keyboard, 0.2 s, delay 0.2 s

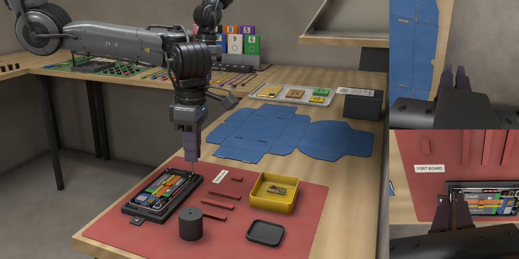R -13 353 735, -1 100 0, -28 0 -96, 12. L 20 300 1120, -8 99 -15, -90 0 44, 10. Base. Camera 426, -1 37 93, 100 2 0

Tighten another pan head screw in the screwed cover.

R> r3 q8 x12
